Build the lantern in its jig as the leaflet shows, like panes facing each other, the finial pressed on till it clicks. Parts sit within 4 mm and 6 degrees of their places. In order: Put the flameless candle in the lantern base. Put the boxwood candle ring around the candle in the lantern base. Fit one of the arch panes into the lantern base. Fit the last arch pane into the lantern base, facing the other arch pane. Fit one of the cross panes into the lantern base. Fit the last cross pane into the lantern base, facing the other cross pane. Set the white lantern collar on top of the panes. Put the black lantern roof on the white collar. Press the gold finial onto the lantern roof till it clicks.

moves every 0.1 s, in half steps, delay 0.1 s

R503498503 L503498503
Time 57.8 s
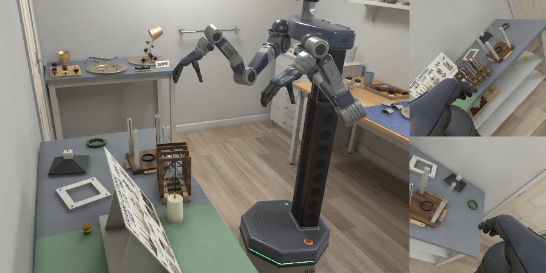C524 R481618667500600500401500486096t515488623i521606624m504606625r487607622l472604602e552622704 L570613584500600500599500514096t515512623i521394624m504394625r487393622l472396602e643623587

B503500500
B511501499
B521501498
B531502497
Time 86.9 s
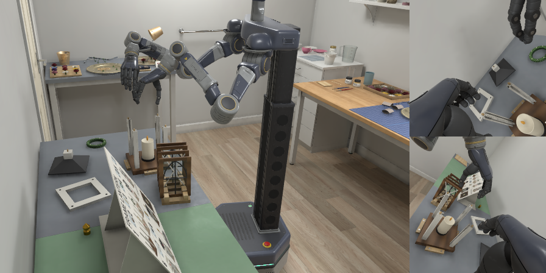C524 R419625657503598479509479403096t515488623i521606624m504606625r487607622l472604602e474618711 L444624606494598479597510522064t515493625i521413625m504414626r488413622l473411609e523620584

B519461565
B521458570
L503500500501500501500 B522458572
B521459570
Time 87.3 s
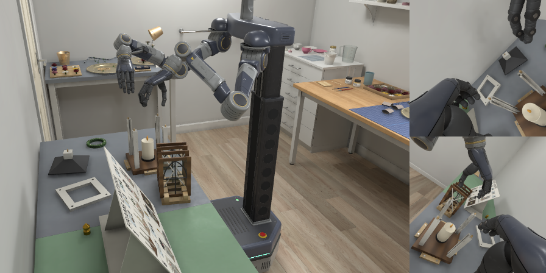C524 R418625644507598480528478407096t515488623i521606624m504606625r487607622l472604602e461618707 L452624600499598478590510541064t515493625i521413625m504414626r488413622l473411609e536621593

B519462565
B517467557
B513473546
B509480534
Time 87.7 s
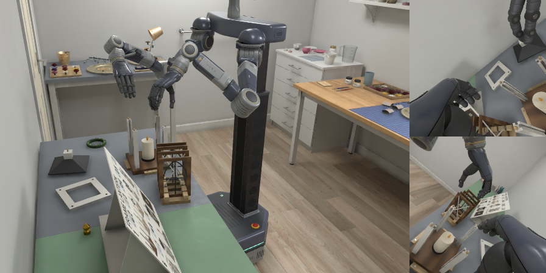C524 R419625631511598481546479414096t515488623i521606624m504606625r487607622l472604602e450618702 L461624594502598479581511558064t515493625i521413625m504414626r488413622l473411609e544621603

B505489520
hold
hold
hold
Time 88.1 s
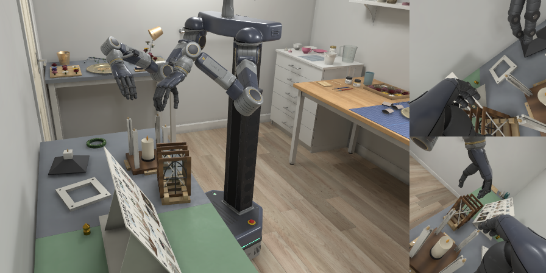C524 R420625627512598482550479416096t515488623i521606624m504606625r487607622l472604602e449618700 L464624593503598479578511562064t515493625i521413625m504414626r488413622l473411609e546621605

L501498502
hold
hold
hold
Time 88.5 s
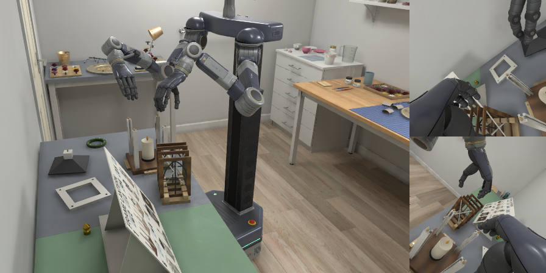C524 R421625627511598482550479416096t515488623i521606624m504606625r487607622l472604602e449618700 L464624592503598479578511562064t515493625i521413625m504414626r488413622l473411609e546621604

hold
hold
R484512513502510506500t500502500i500499500r500498500l500498501 L505498496501510502500
R465526524503520512500t500509502i500496501m500497500 L508498488503520503500
